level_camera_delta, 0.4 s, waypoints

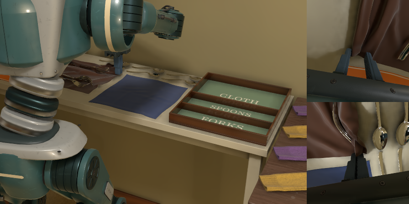R -122 696 1576, 1 100 0, 43 0 90, 2. L -334 693 1673, 0 100 -1, -43 -1 -90, 31. Base. Camera 719, 0 46 89, 100 -1 0

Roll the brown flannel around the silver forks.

R500500500501500500503 L512468492500501500500 B500500500
